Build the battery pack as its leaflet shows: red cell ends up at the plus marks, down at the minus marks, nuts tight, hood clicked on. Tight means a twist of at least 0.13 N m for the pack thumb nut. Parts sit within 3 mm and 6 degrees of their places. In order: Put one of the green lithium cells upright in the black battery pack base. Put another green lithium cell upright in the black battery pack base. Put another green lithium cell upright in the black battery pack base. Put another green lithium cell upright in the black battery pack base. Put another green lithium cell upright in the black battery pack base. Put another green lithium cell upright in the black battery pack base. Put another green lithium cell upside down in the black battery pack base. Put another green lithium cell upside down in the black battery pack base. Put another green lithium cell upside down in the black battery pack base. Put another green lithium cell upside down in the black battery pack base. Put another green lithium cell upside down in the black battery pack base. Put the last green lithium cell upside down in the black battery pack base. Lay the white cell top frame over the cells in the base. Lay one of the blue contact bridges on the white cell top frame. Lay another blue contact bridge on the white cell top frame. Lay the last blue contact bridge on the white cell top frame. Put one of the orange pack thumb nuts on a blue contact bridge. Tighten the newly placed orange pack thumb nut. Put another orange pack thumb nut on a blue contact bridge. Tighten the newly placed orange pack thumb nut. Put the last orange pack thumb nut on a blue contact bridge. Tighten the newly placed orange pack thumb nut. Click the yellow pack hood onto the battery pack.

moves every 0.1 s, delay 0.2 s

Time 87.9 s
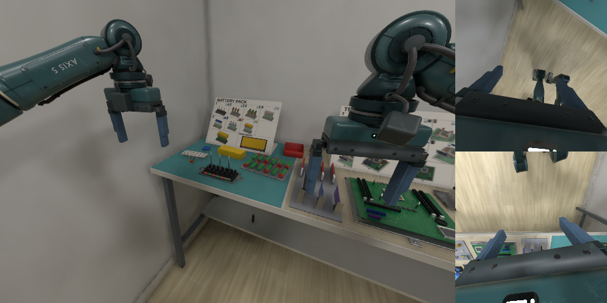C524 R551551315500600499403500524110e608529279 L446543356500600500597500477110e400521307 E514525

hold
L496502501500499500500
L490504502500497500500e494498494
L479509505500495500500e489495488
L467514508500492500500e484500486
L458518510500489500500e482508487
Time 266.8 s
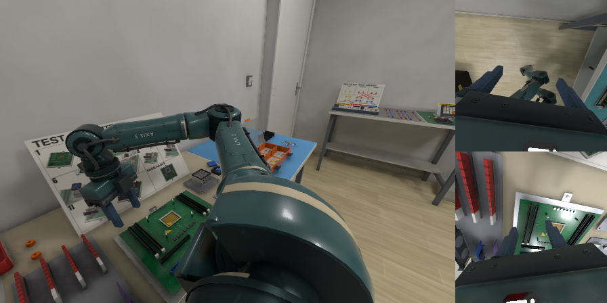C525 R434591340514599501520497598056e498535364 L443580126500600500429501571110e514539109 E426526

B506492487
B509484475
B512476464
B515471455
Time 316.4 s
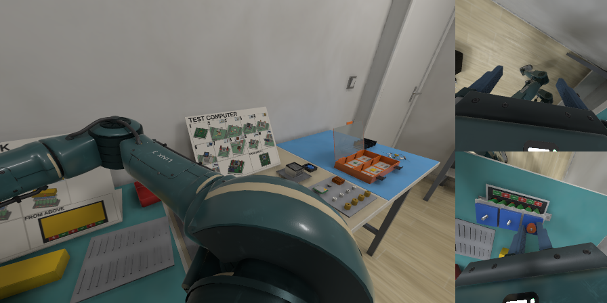C525 R407590269500600500456500410023e447535332 L443580126500600500429500571110e514539109 E426526

R500500500500442500500
R500500500500452500500
R500500500500468500490e500500500
R500500500500494500500
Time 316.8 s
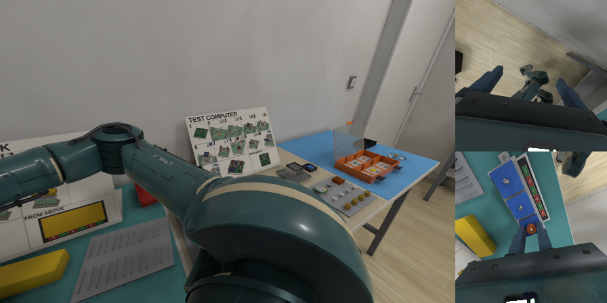C525 R407590269501600500541499409023e446538332 L443580126500600500429500571110e514539109 E426526

R500500500500519500500
R500500500500541500500
R500500501500554500500
R500500501500559500495e500493498
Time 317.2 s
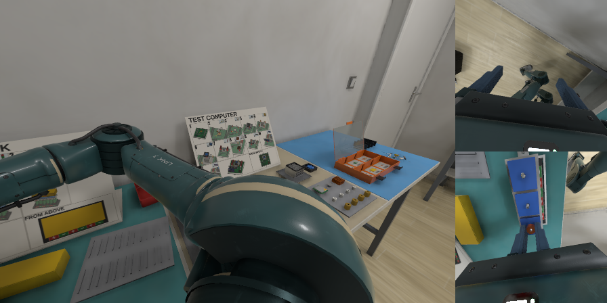C525 R407590268501600500547499412016e446538332 L443580126500600500429500571110e514539109 E426526

R500500501500560500500
R499500501500560500500
R500500501500560499500
R500500501500561500500e501492499
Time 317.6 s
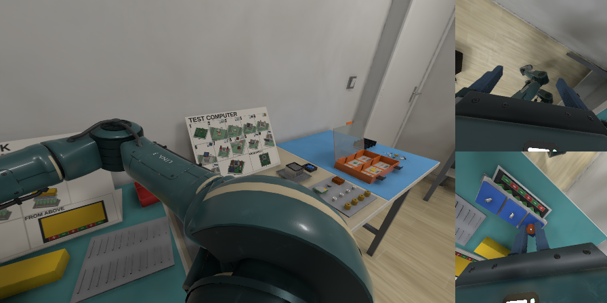C525 R407590268500600500473500404016e447536332 L443580126500600500429500571110e514539109 E426526

R500500501501560500500
R500500501500560500500
R500500501500560500500
R500500501500560500500e501491498
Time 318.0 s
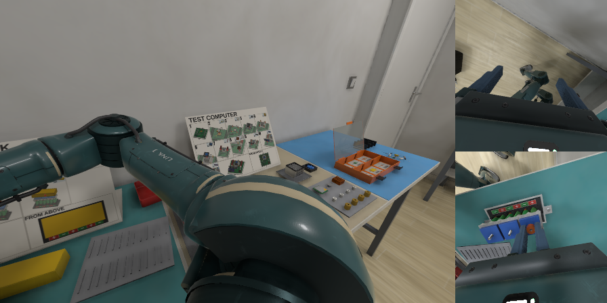C525 R407590268501600500404500471016e447533332 L443580126500600500429500571110e514539109 E426526

R500500501500561499500
R500500501500560499500
R500500500501560500500
R500500500501560500500e501490497
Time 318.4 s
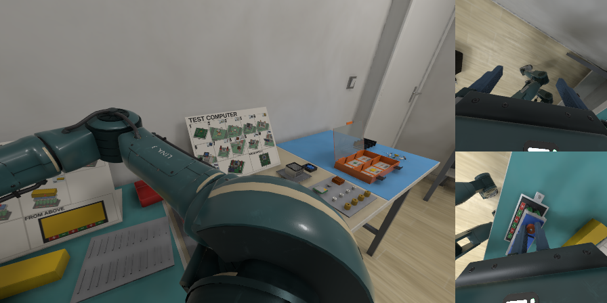C525 R407590269501600499417501556016e448530332 L443580126500600500429500571110e514539109 E426526

R500500501500560500500
R500500501500560500500
R500500501500560500500
R500500500500560500500e502488496
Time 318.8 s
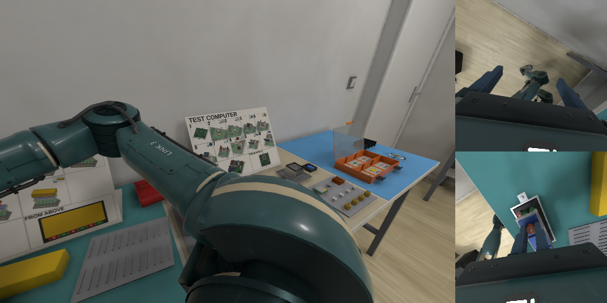C525 R407590269500600500481500598016e448527331 L443580126500600500429500571110e514539109 E426526

R500500500500560500500
R500500501500561500500
R500500501500560500500
R500500501500560500500
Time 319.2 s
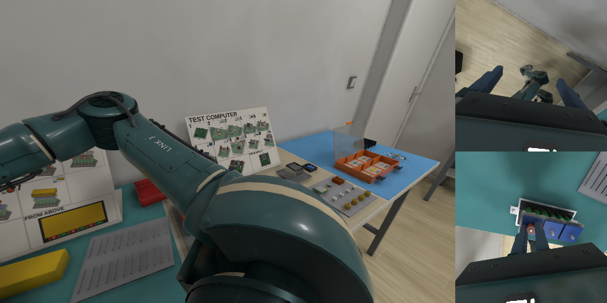C525 R407590268500600500573500569016e449521329 L443580126500600500429500571110e514539109 E426526

R500500501500558499500e502487494
R500500501500547499500
R500500501501535500500
R500500500501519500500
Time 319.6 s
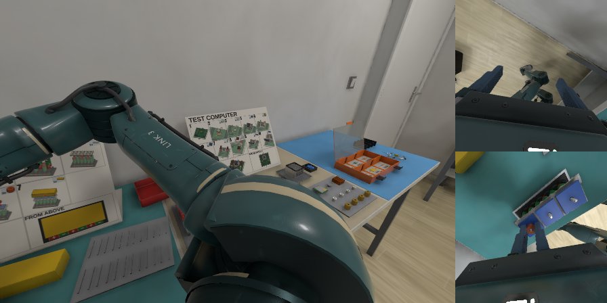C525 R407590268501600499600499490016e450517327 L443580126500600500429500571110e514539109 E426526

hold
R500500501500501500500
hold
hold
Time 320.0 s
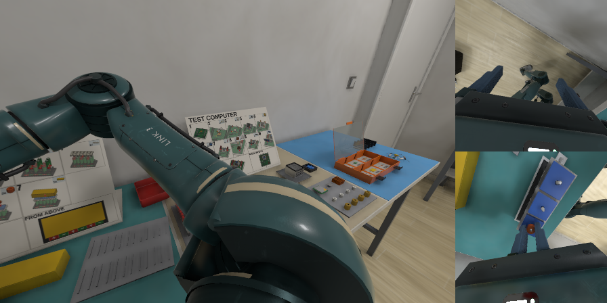C525 R407591268500600500594499467016e450516327 L443580126500600500429500571110e514539109 E426526

R500500501500488500514
R500500501500474500507
R500500500500460500500
R500501499500450500500
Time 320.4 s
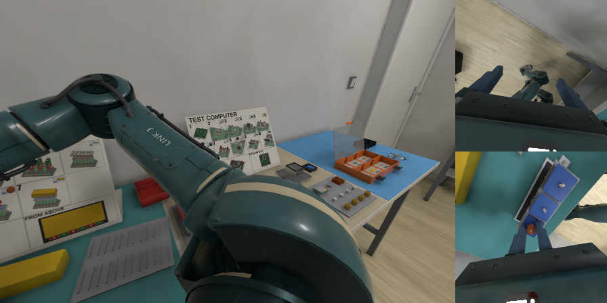C525 R407591269501600500598499478025e450516327 L443580126500600500429500571110e514539109 E426526

R500501499500444500500
R499500500500444500500
R500500501500443500500
R500500500500444500500
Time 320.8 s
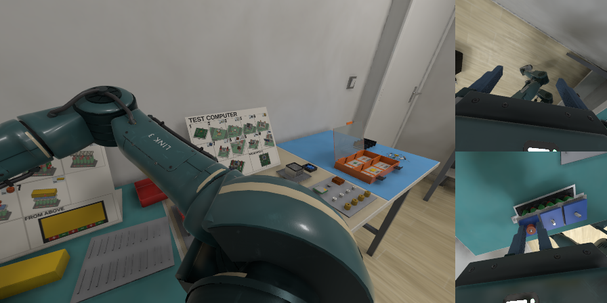C525 R407591268501600500581499559023e449522329 L443580126500600500429500571110e514539109 E426526

R500500500500443500500e499506502
R500500500500443500500
R500500500500443500500
R500500500499443500500
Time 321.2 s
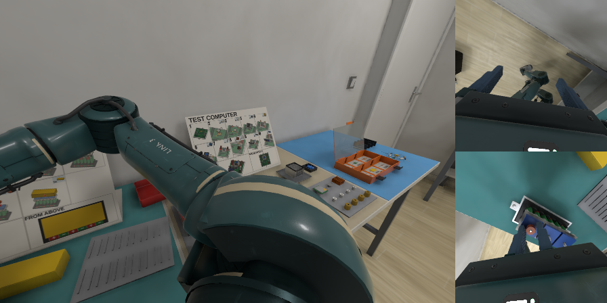C525 R407591269501600500520500598023e448525330 L443580126500600500429500571110e514539109 E426526

R500500500499443500500
R500500500500443500500
R500500500500443501500e499504500
R500500499500444501500
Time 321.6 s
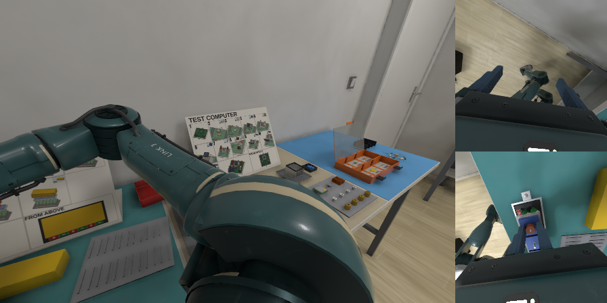C525 R407591269501600500432501573023e448530331 L443580126500600500429500571110e514539109 E426526

R500500500500443500500
R500500500500443499500
R500500500500443500500
R500500500500444500500
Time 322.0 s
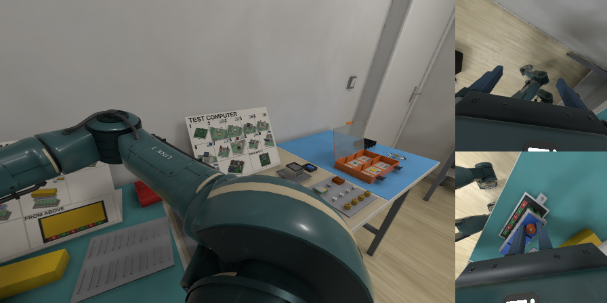C525 R407590269501600500400501498023e447532332 L443580126500600500429500571110e514539109 E426526

R500500500500444500500
R500500500500443500500e500503501
R500500500500443500500
R500500500500445500500
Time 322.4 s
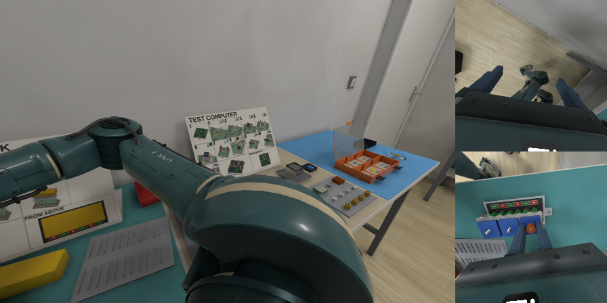C525 R407591269501600500435500424023e447535332 L443580126500600500429500571110e514539109 E426526

R500500500500456500500
R500500500500470500485
R500500500500493500500
R500500500500517500500
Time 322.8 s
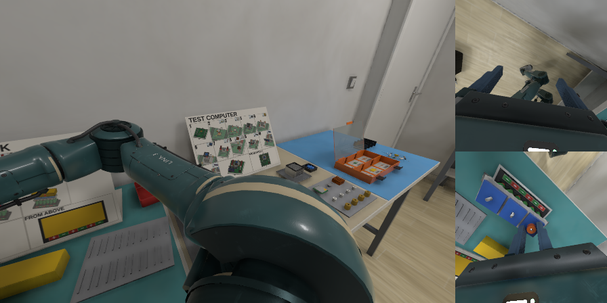C525 R407590269501600500490500400023e447536332 L443580126500600500429500571110e514539109 E426526

R500500501500539500500
R500500501500553500500e501492499
R500500501500559500500
R500500500500561500500
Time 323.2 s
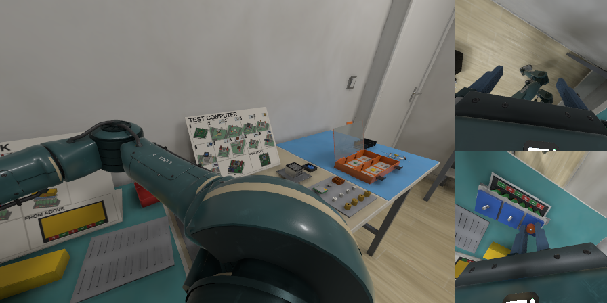C525 R407590268501600500458500409016e447536332 L443580126500600500429500571110e514539109 E426526

R500500500500560500500
R500501500500560500500
R500501500500560500500e501490498
R500501500500560500500
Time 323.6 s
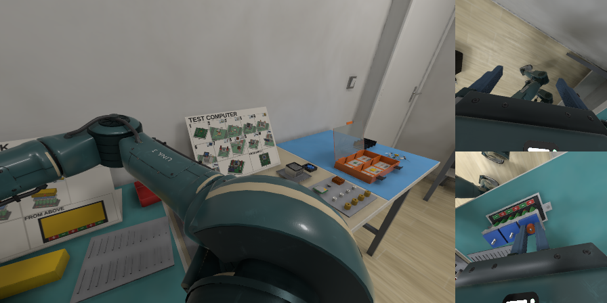C525 R407590268500600500401500486016e447533332 L443580126500600500429500571110e514539109 E426526

R500501500500560500500
R499501500500559500500
R499501500500550500500
R499500500500541500500
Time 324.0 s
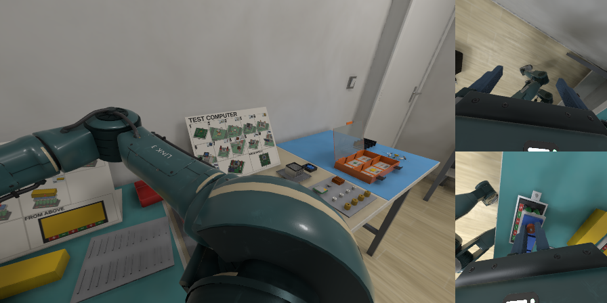C525 R407590268501600500420500559016e447530331 L443580126500600500429500571110e514539109 E426526

R499501501500536500500
R499501501500535500500e502493499
R499501501500535500500
R499501500500535500500
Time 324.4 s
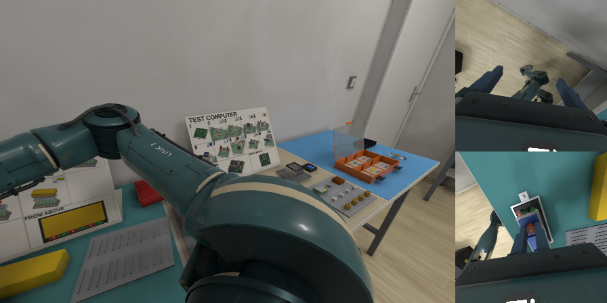C525 R407590269501600500475500597016e448527331 L443580126500600500429500571110e514539109 E426526

R499501501500535500500
R499501501500535500500
R499501501500536500500
R499501501500534500500
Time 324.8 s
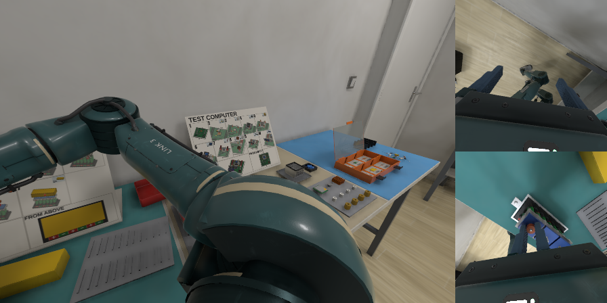C525 R407590269501600500527500596016e448525330 L443580126500600500429500571110e514539109 E426526

R499501501500526500500
R499501501500517500500
R500501501500513500500
R500501501500512500500
